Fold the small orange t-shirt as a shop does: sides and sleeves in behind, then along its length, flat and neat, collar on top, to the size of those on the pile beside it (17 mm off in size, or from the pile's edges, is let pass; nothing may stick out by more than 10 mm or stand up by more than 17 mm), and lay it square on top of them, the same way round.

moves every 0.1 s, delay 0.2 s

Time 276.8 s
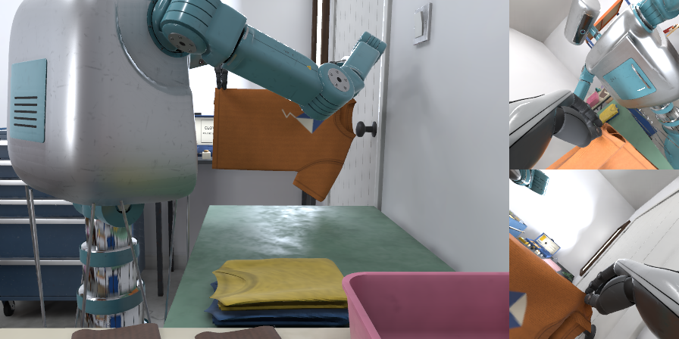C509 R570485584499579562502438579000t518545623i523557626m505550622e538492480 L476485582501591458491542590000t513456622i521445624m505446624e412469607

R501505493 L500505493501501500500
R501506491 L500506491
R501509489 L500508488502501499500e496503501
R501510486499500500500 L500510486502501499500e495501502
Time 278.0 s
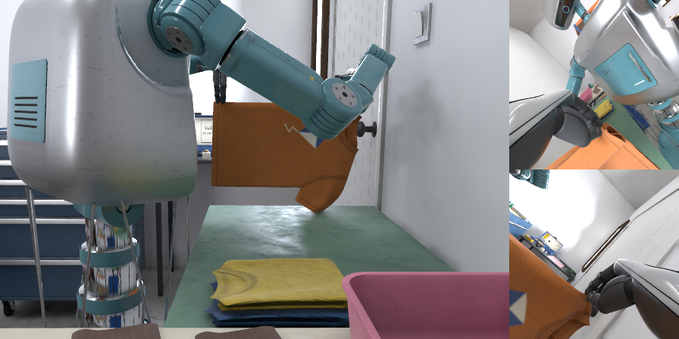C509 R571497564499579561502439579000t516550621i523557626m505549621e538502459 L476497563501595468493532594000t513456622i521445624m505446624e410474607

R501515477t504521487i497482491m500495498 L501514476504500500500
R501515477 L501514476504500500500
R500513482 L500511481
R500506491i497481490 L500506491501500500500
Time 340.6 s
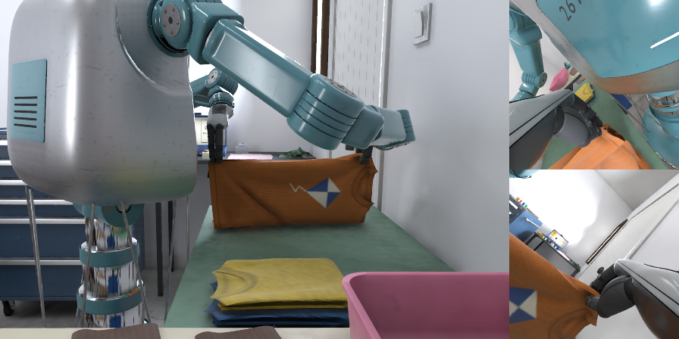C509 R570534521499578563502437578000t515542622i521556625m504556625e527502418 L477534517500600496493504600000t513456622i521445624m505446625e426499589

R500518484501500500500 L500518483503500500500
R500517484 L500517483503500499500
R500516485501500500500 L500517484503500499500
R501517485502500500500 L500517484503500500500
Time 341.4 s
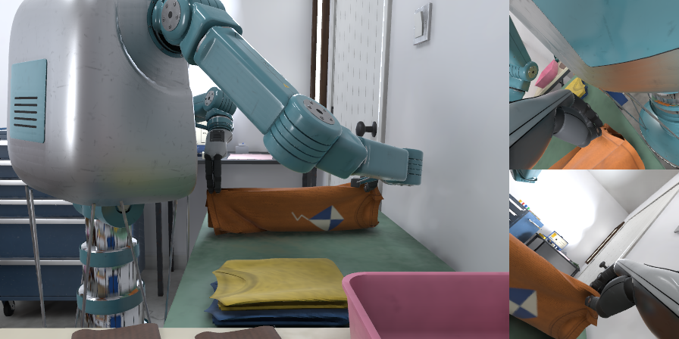C509 R570548508499575566502434575000t515542622i522556625m504556625e519510416 L478549503500600505493495600000t513456622i521445624m505446625e432505578

R500517487 L500517485502500500500
R500517487501500500500 L500517485503500500500
R501516486502500500500 L500517485503500499500e502510483
R501516486 L500517485503500499500e498515480
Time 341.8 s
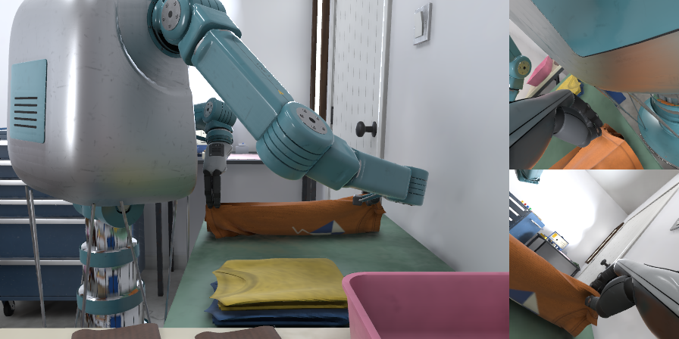C509 R570557501499573568502432573000t515542622i522556625m504556625e516513418 L478558496499600509493491599000t513456622i521445624m505446625e435508572

R500517487501500500500 L500516485503500500500e496517478
R500516487 L500516486503500500500e497515479
R500514488501500501500 L501515487502500500500e499510483
R501513489 L500513489502500500500e500506486
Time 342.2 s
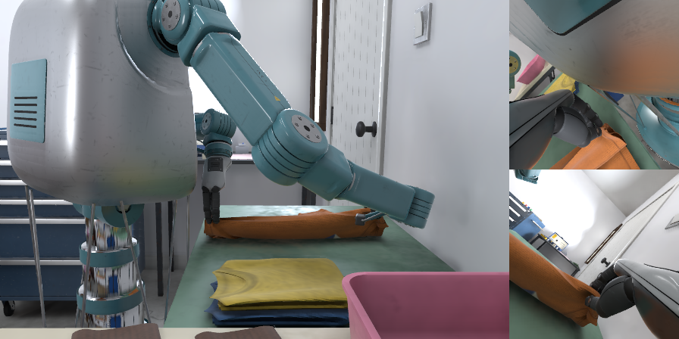C509 R570564495499572569502431572000t515542622i522556625m504556625e515516420 L478565490500599514493486599000t512456622i521445624m505446625e434515563

R501512491 L500511490502500500500e499506487
R500510492 L500510491e498507487
R499509493501500500500 L500509492501500499500e497507488
R500507494 L500508494e497506490
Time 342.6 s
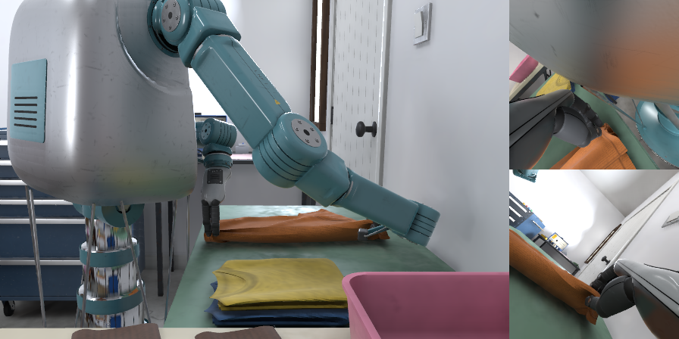C509 R570568492499572570503430572000t515542622i522556625m504556625e515517422 L478569486499599516493484599000t512456622i521445624m505446625e434517556

R500505496 L500506495501500500500
R500504497 L500504497
hold
hold
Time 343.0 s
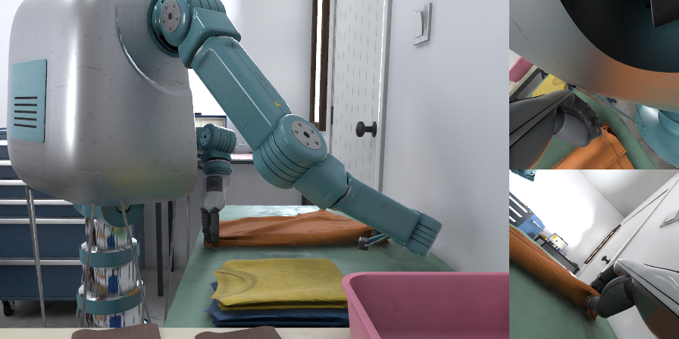C509 R570570490499571571502429571000t515542622i522556625m504556625e516518424 L478572484500599517493483598000t512456622i521445624m505446625e433519553

hold
Rt504529485i498476489
R501500500t503518493i498485494m501494497
R501499501t501501499i500497498m500500499
Rt501493502i501502500m500502501
R500499501t501490502i501505500m500505501
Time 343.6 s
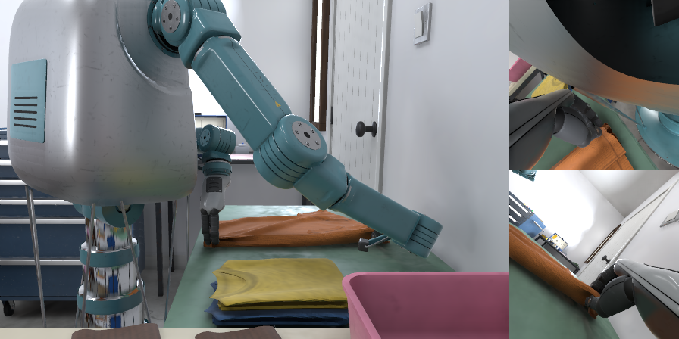C509 R570570490499571571503429571000t515542623i520556626m504556625e516518424 L478572484500599517493483598000t512456622i521445624m505446625e433519553

Rt500491502
R500499501t500493501i500506500m500505500
R500499501t500498500i500501500m500501500
R500499501t500496500i500504500m500504500
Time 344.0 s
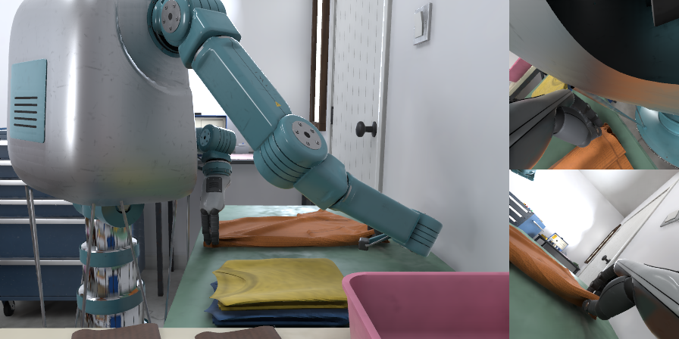C509 R571570490499571571503430571014t515532625i521561626m504561626e516518424 L478572484500599517493483598000t512456622i521445624m505446625e433519553

Rt500499500i500501500m500501500
R500499501t500496500i500505500m500505500
hold
hold
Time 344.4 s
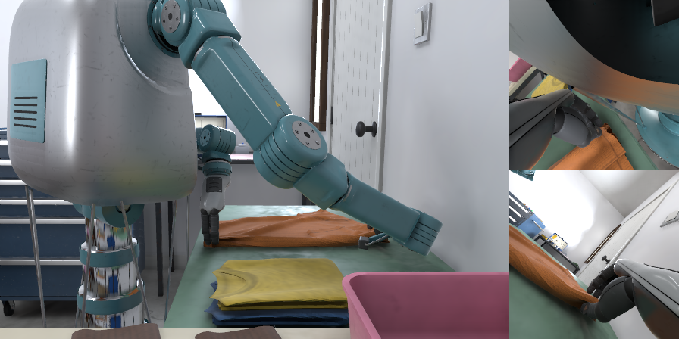C509 R571570491499571571503430571021t515529625i521565626m504565626e516517424 L478572484500599517493483598000t512456622i521445624m505446625e433519553

hold
hold
R500500498
R500500496t500499500
R500499493
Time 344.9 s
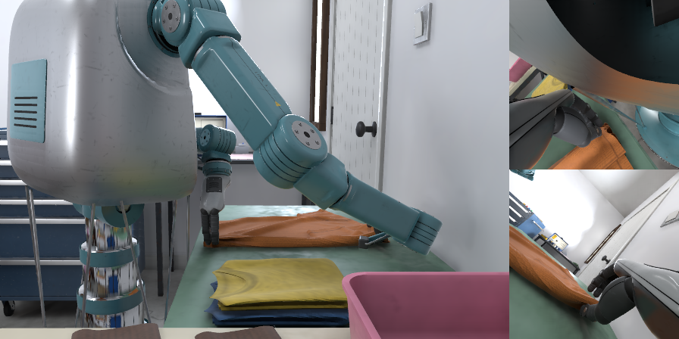C509 R571570491499571571503430571027t515526625i521568626m504568626e516517424 L478572484500599517493483598000t512456622i521445624m505446625e433519553

R500499490i500501500m500501500
R500498488t500499500
R500497487t500498500i500501500m500501500
R500496487
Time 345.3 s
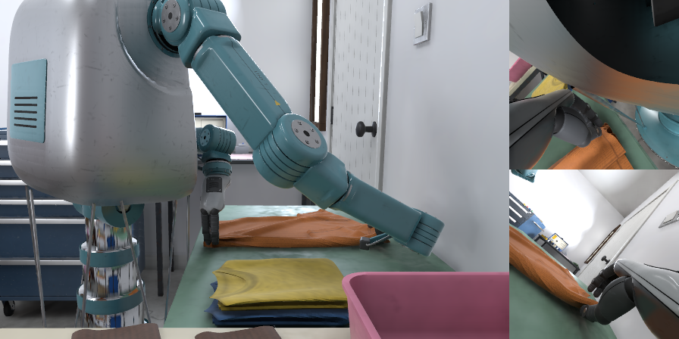C509 R571569486499571571503430571028t515525625i521568626m504569626e515517422 L478572484500599517493483598000t512456622i521445624m505446625e433519553

R500495488i500501500m500501500
R501494491499500500500i500501500
R500494494497500500500t500499500i500502500m500502500e496497491
R499491497494500500500t500498500
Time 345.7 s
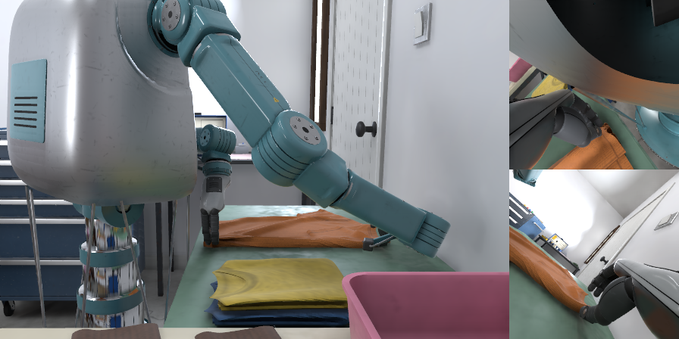C509 R571567482499571570503430571031t515524625i521569626m504569626e515515418 L478572484500599517493483598000t512456622i521445624m505446625e433519553

R497488499492500500500
R496484499491501500500t500498500i500502500m500502500 L500500499
R494482499490501501500
R493481500490501501500t500498500i500502500m500502500
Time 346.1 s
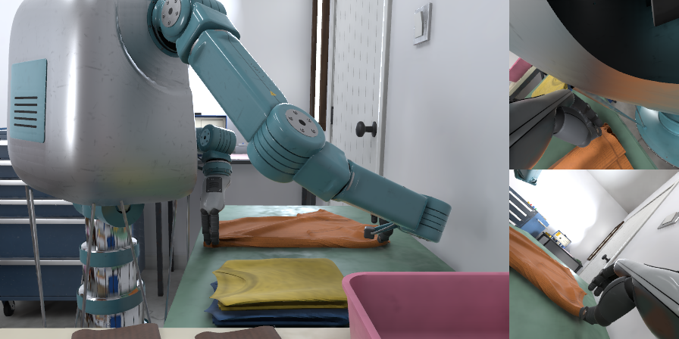C509 R570563480499578563503437578034t515522625i521571626m504571626e512511410 L478572484500599517493483598000t512456622i521445624m505446625e433519553

R493481501490501500500
R493480500490501500500t501497500i500502500m500502500
R492480500491500501500t501498500
R492482502490501501500t500498500i500502500m500502500
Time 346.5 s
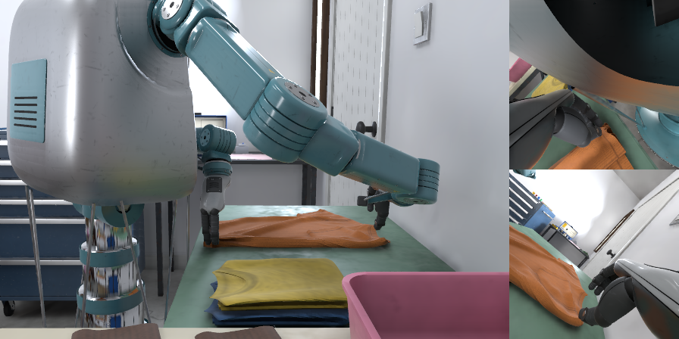C509 R567555480500587550505450586038t515521625i521573626m504573626e513499400 L478572484500599517493483598000t512456622i521445624m505446625e433519553

R492483504489502500500e512461488
R492483508488502500500t500499500e516459493
R491484512488502500500t500498500i500501500m500501500e518460499
R491484516488502501500t500499500e519465505
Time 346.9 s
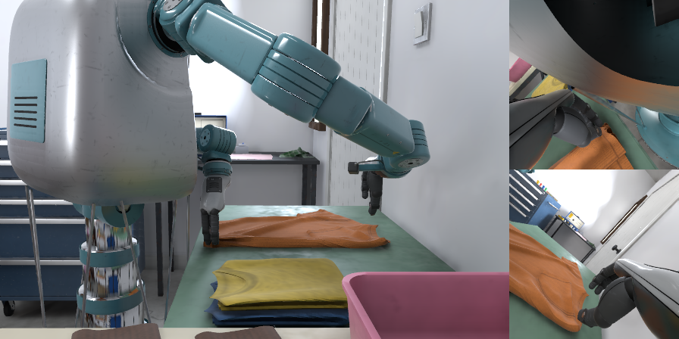C509 R563547481500594533507467594042t515518625i522575626m504576626e518483395 L478572484500599517493483598000t512456622i521445624m505446625e433519553

R489484520488502501500t500499500i500501500e519471509
R489484524488503500500e519479513
R489485526489503500500t500499500i500501500m500501500e520484517
R491485525489503500500e521483521
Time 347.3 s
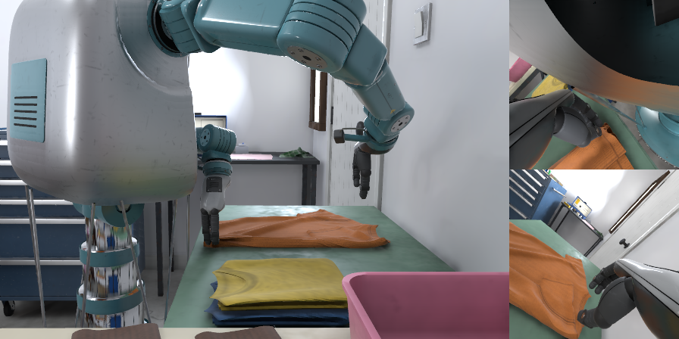C509 R559541487500598518510482598044t515517625i522576626m504576626e526471399 L478572484500599517493483598000t512456622i521445624m505446625e433519553

R491487523490503501500t500499500
R493489520492502500500
R494492517493502500500
R495494513495502500500
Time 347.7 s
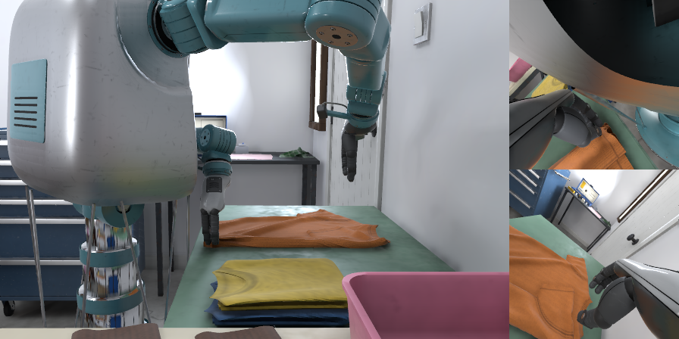C509 R555535497501600502514498599046t515517625i522577626m504577626e535463409 L478572484500599517493483598000t512456622i521445624m505446625e433519553

R496495510497501500500e509487514
Re505492508
hold
hold
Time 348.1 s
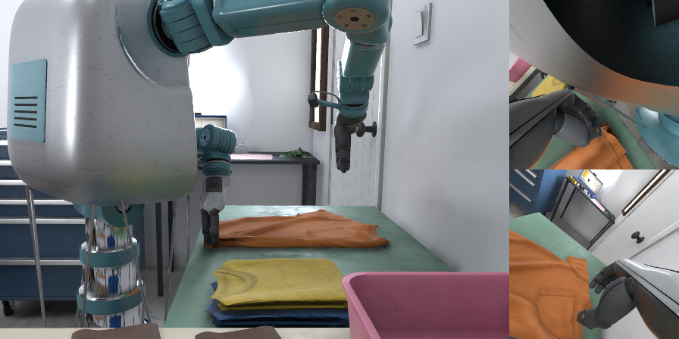C509 R553532502501600495515505599046t515516625i522577626m504577626e539457415 L478572484500599517493483598000t512456622i521445624m505446625e433518553

R500500500
Lt507471484
Lt506478490i499516493m500508496
Lt504495498i500505498m499501499
Lt503508502i500496501m499496500
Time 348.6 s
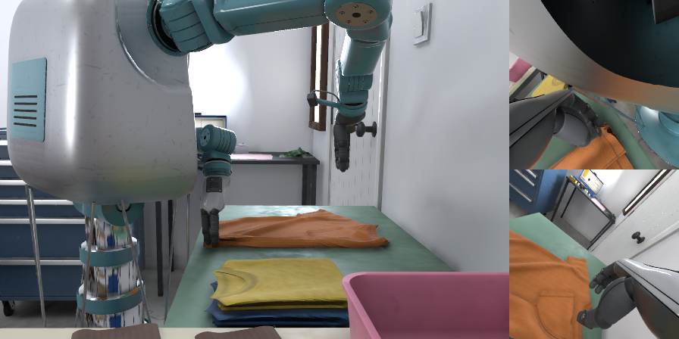C509 R553533502501600495515504599046t515516625i522577626m504577626e539457415 L478572484500599517493483598000t513456622i522445625m505445625e433518553

Lt502510502i499495501m500495500
Lt502511502
Lt500506501
Lt500501500
Lt500502500i500498500m500498500
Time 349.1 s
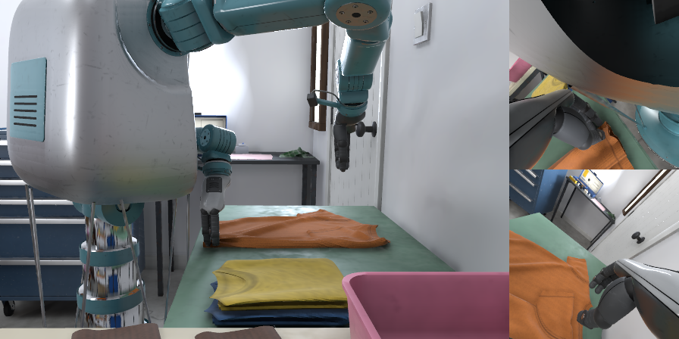C509 R553533502501600495515504599046t515516625i522577626m504577626e539457414 L478572484500599517493483598011t515466624i521440626m504440625e433518553

hold
L500500499
hold
Lt500502500i500497500m500497500
Lt500502500e499505498
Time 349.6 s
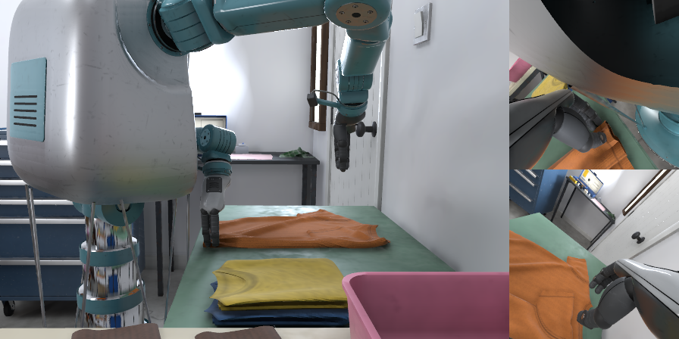C509 R553533502501600495515504599046t515516625i522577626m504577626e539457414 L478572483500599517493483598015t515469624i521438626m504438625e433518553

Re501500501 Lt500502500
Le498504498
Lt500502500i500498500m500498500
Lt500503500i500497500m500497500
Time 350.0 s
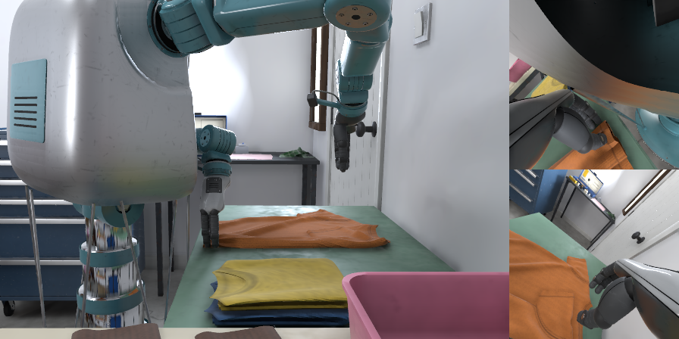C509 R553532502501600496515504599046t515516625i522577626m504577626e539457414 L478572483500599517493483598020t515471624i521436626m504436625e432520552

hold
hold
Lt500502500i500498500m500498500
Lt500503500i500497500m500497500
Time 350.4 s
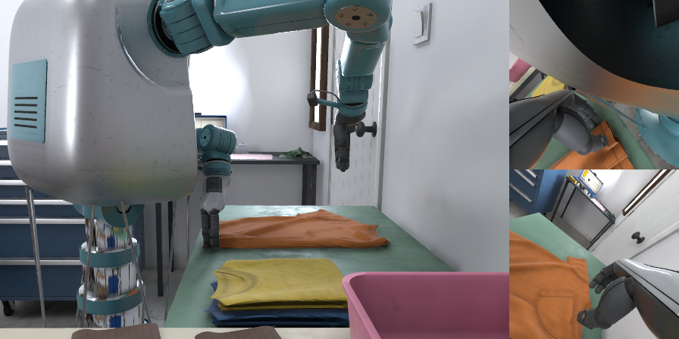C509 R553533502501600496515504599046t515516625i522577626m504577626e539458414 L478572483500599517493483598026t515474624i521433626m504433625e432520552

L500500499i500498500
hold
hold
hold
R499501499 L500498500t501500500
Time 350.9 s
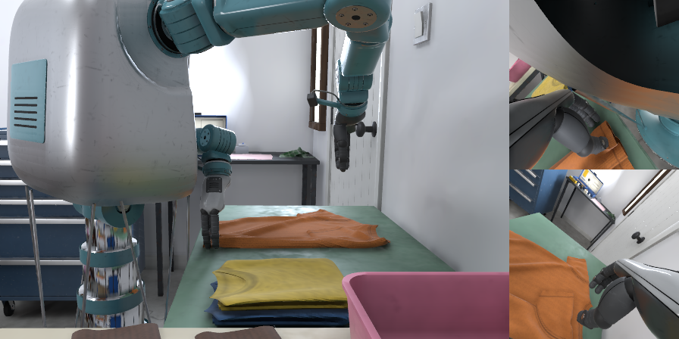C509 R553533502501600495515504599046t515516625i522577626m504577626e539458414 L478572483500599517493483598031t514476624i521430626m504430625e432520552

R498501498 L500495500t501501500i500499500
R496501497500501501500 L500492501499500500500
R494502497t500501500 L500489501498500500500t500502500m500499500
R492504496501501500500 L500487501498499500500t500501500
R491504494502501500500i500499500m500499500 L500485501497499500500t500502500i500499500m500498500
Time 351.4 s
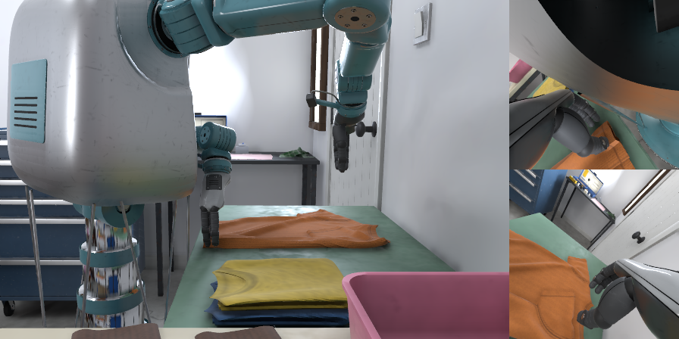C509 R552533501500600495516505599046t515516625i522577626m504577626e538459413 L478569483500599516493484598032t515477624i521429626m504430625e432520553

R490505494 L500485501497500500500t500501500m500499500
R490506494501501500500t500502499i499498499m500498499 L500487502497500500500t500502500i500498500m500499500
R489506494501501500500t500501500i500499500 L500490502497500500500t500501500m500499500
R488506494502502500500i500499500 L500493503497500500500t500501500
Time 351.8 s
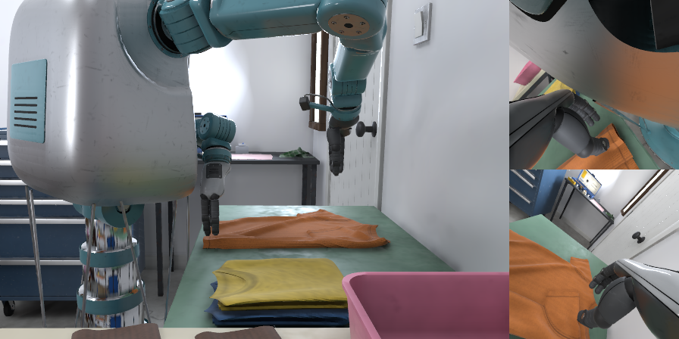C509 R548535499500600497517503599044t515517625i522576626m504576626e535463409 L478563483500599512493488599035t515478624i521429626m504428625e432519555

R488507495t500504500i500497500m500498500 L500495505498500500500
R488508496501501501500t500501500i500499500m500499500 L500496507498500500500t500501500i500499500m500499500
R487508496500502501500t500504499i500497499m500499500 L500497511
R487508496500502500500t500501500i500499500 L500497515499501500500t500501500m500499500e498495515
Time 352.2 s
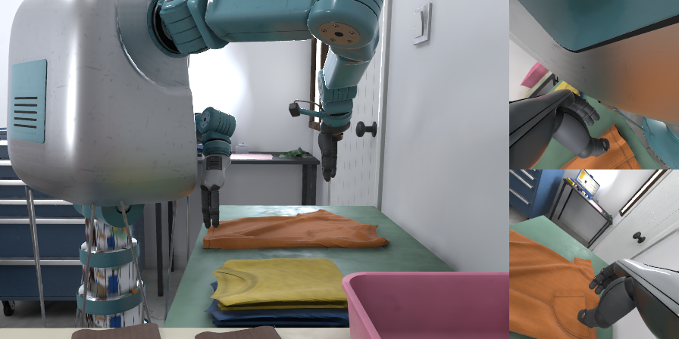C509 R542538497500600500520500598039t515520624i521573625m504574625e532466405 L478560486500600508493492599037t515479624i521427626m504427625e431519558

R487509495500502500500t500499500 L500497519499501500500e498493519
R487509495500502500500t500499500i500501500 L500498523498500500500t500501500i500499500m500499500e496492522
R487510496t500504500i500498500m500499500e498505498 L500498526e493493522
R486510496500501500500t500501500i500499500m500498500 L500498528499500500500t500501500m500499500
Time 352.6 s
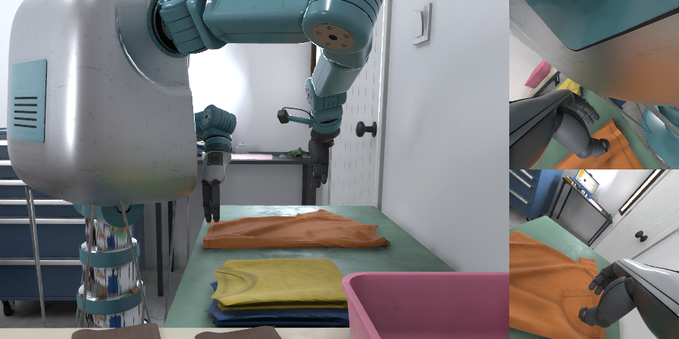C509 R537542495499600500522500597038t515521624i521573625m504574625e531467404 L478559492500600506493494600038t515480624i521426626m504426625e430517566

R486510497500502500500t500503500i500498500m500499500 L499499531499501501500
R486512496t500499500m500499500 L499499534498501501500t500501500i500499500m500499500
R486512497500502500500t500502500 L500499537
R486512497500502500500t500506499i500496500m500498500 L500499538499500500500t500501500
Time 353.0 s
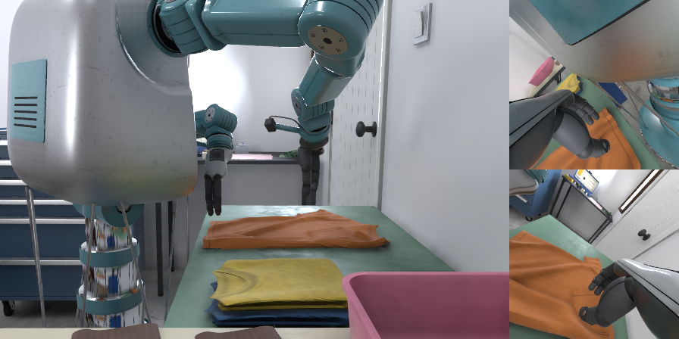C509 R530547493500600500525500597034t515523624i521571625m504572625e531468404 L478558507500600503494497600040t515481624i521425626m504425625e425514574

R487511497500502500500t500501500i500499500m500500501 L500499538499500500500
R487511497t500504500i500497500m500498500 L499499537499500500500t500501500
R488510498500502500500t500497501i500502500m500499500 L499500533499500500500
R490508499 L500500528
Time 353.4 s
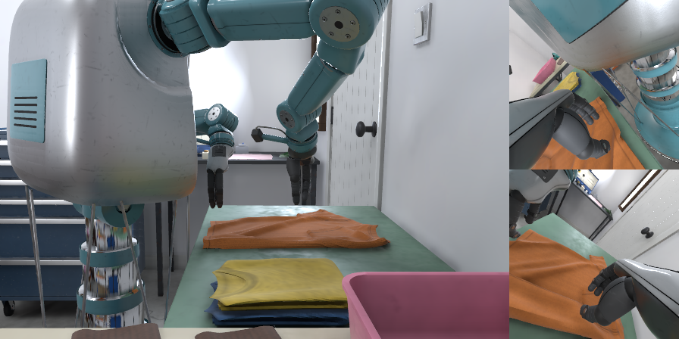C509 R525551492500600500527500596029t515526624i521569625m504572626e536463410 L478558521500600501494499600042t515481624i521425626m504424625e419512583

R493506499i500502500 L500500521
R495504499e505498508 L500500515500500500500
R497502500 L500500508
R499501500
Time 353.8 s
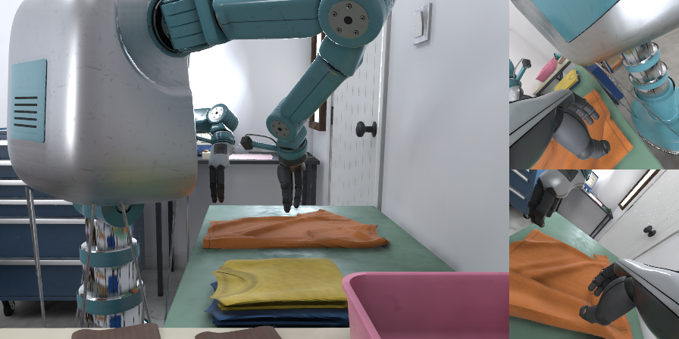C509 R521554491500600500529500596032t515524625i521570625m504570625e539463414 L477558532500600501494499600042t515482624i521425626m504424625e415510587

hold
hold
hold
hold
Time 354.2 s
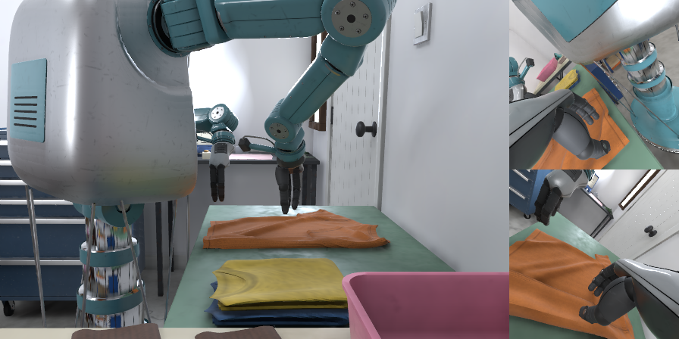C509 R521555491500600500529500596032t515524625i521570625m504570625e539463415 L477558533500600501494499600042t515482624i521425626m504424625e415510587

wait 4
R502500499500501500500
R503500497
R505500495499501499500e498498496
R507500494498501498500e498497496
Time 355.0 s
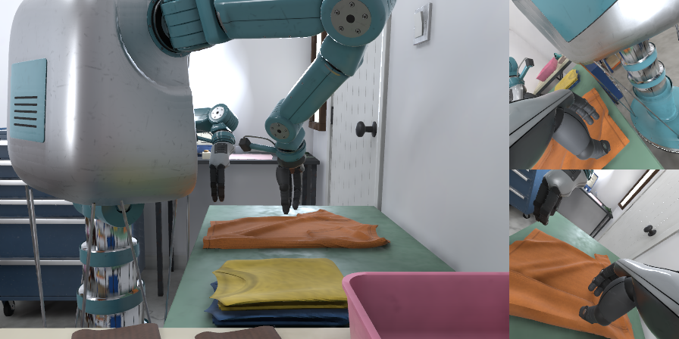C509 R522555490500600500530500595032t515524625i521570625m504570625e539463414 L477558533500600501494499600042t515482624i521425626m504424625e415510587

R508500493498502498500e497498494
R508500492499503498500e494501490
R507500492499502498500e493503489
R506500492499502498500e494502489
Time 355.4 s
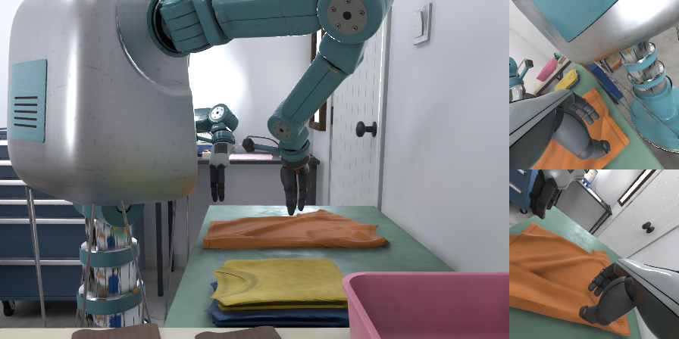C509 R525555488503600498532501595032t515524625i521570625m504570625e537462411 L477558533500600501494499600042t515482624i521425626m504424625e415510587

R505501494499502499500e494504490
R502502496499502500500e493507490
R499503498e493509491
R497503500e493511493
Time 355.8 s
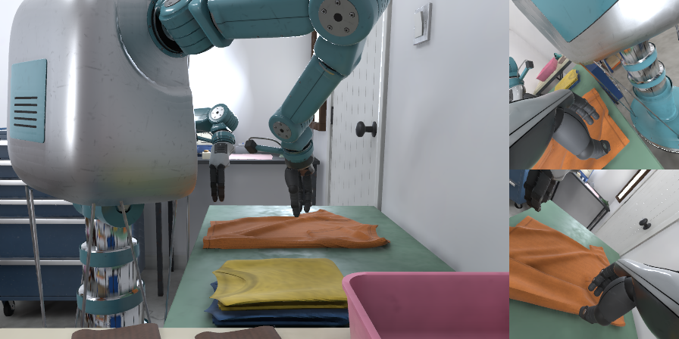C509 R527555485504600496535502594032t515524625i521570625m504570625e534464407 L477558533500600501494499600042t515482624i521425626m504424625e415510587

R496503503501500501500e493512494
R494502506502499502500e493514494
R493502508502498502500e493516496
R492502508501498501500e498512501
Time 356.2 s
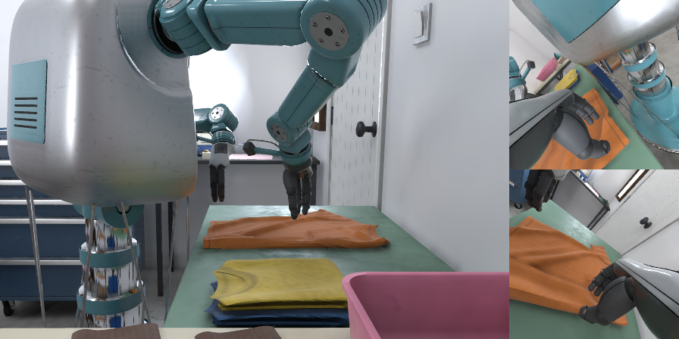C509 R524557487502600498534502594032t515524625i521570625m504570625e531470404 L477558533500600501494499600042t515482624i521425626m504424625e415511587

R492502508501497501500e503506505
R493502508501497501500e503506505
R494502507501498501500e502506503
R495501505501498501500e500506503
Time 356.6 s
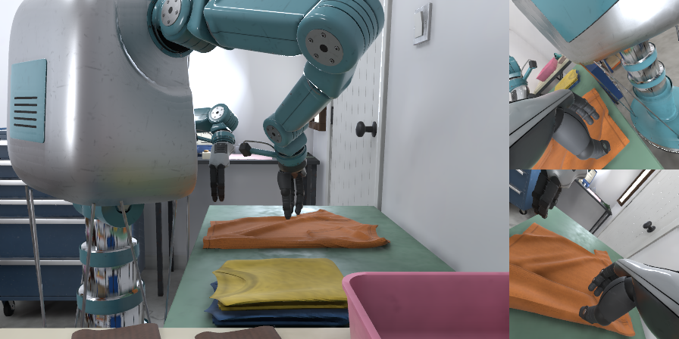C509 R522557490501600499531501595032t515524625i521570625m504570625e531474405 L477558533500600501494499600042t515482624i521425626m504424625e415510587

R497500504
hold
hold
hold
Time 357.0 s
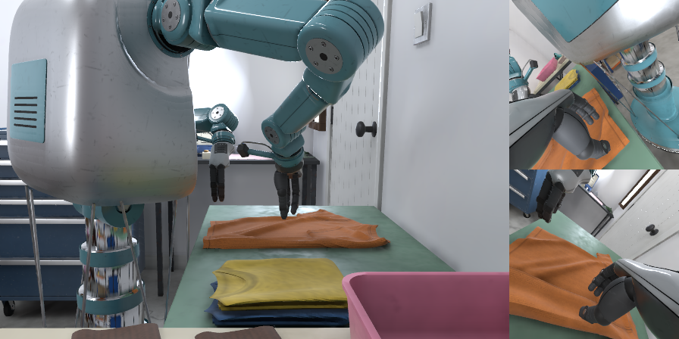C509 R520558491500600500529500596032t515524625i521570625m504570625e531476405 L477558533500600501494499600042t515482624i521425626m504424625e415510587

R500502500 L500502500
R500504500 L500505499t501498500i500502500m500502500
R500507500 L500508499t501496500i500504499
R499510500 L500511499t500498500i500503500m500502500
R500511499 L500512498499501500500t500496500i500504500
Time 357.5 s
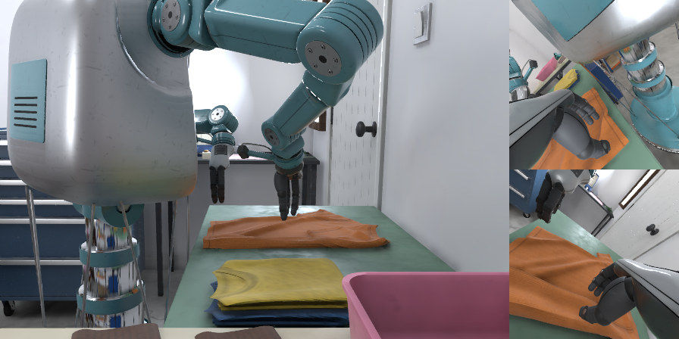C509 R520560491500600500529500596032t515524625i521570625m504570625e531477406 L477560533500600501494499600037t515480624i521427625m504426625e415511586

R500511499 L500512498t501489498i499508499m500504499
R500511500 L501511498t501500500i500501500m500501500
R500511500 L501511498t500493499i500506499m500504500
R500511500 L500512498t499502501i500499500m500501500
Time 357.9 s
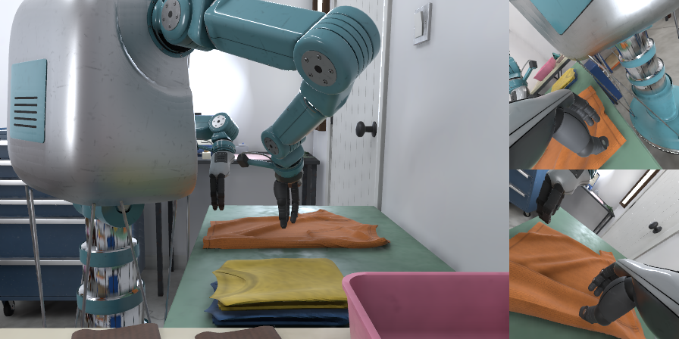C509 R520565491500600500529500596032t515524625i521570625m504570625e529481406 L478565532500600500495500600029t516474624i521432625m504429625e415513584

R500511500 L500512498t500498500i500502500
R500511500 L500512498t501489497i500508498m500504499
R500511500 L501511498t500499500i500501500m500504500
R500508500 L501509499t500496500i500502500m500502500
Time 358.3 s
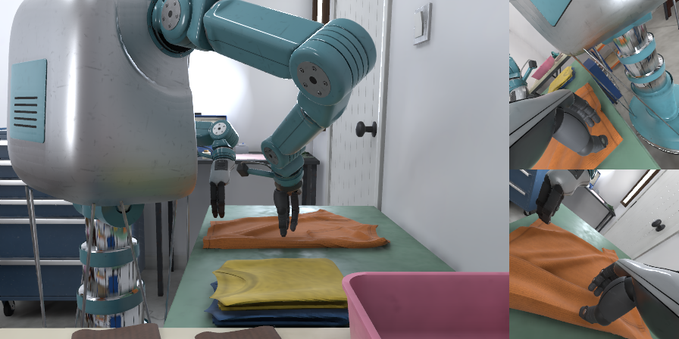C509 R520569491500600500529500596032t515524625i521570625m504570625e528485406 L478570532500600500495500600022t516470623i521436625m504431625e415514582

R500506500 L500506499t499505502i500496502m500500501
Lt500499500i500501500m500501500
L500501500t499503500i500498500m500501500
Lt500502500
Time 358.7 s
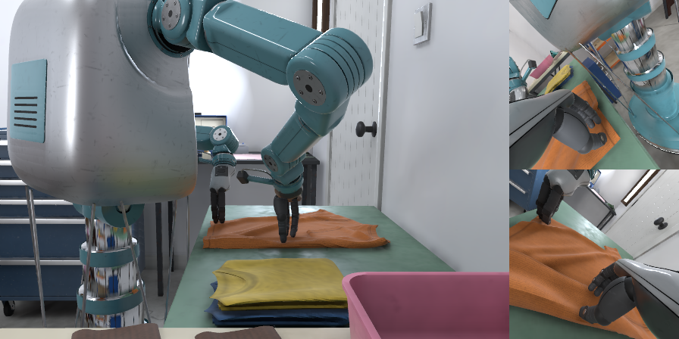C509 R520572491500600500529500596032t515524625i521570625m504570625e527487406 L478573531500600500495500600019t516469624i521436625m504434625e415515581

hold
hold
R500501500
L500501500
R500501500 L500502500
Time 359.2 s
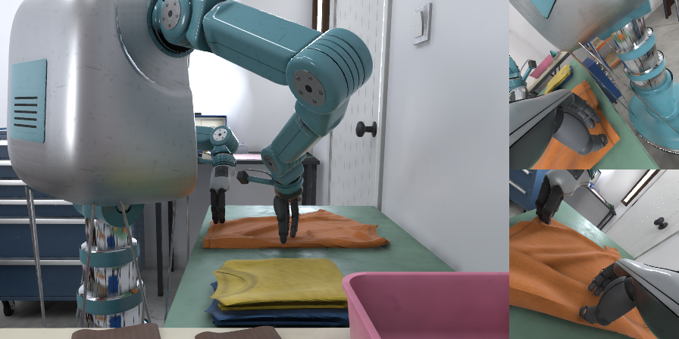C509 R520572491500600500529500596032t515524625i521570625m504570625e527487406 L478573531500600500495500600022t515471624i521434625m504434625e415515581

R500502500 L500502500
L500502500
R500501500
R500501500 L500501500
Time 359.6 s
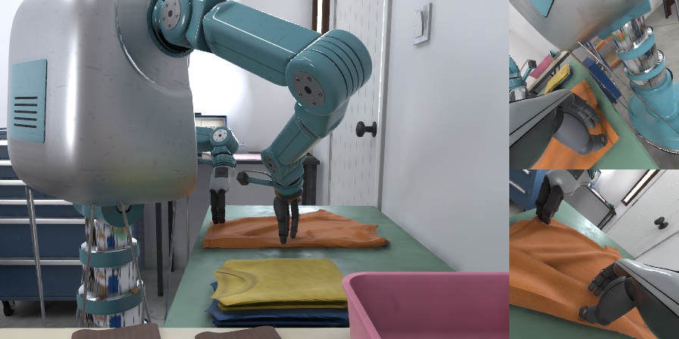C509 R520573491500600500529500596032t515524625i521570625m504570625e527488406 L478574531500600500495500600022t515471624i521434625m504434625e415516581

R500502500 L500501500
L500501500
hold
hold
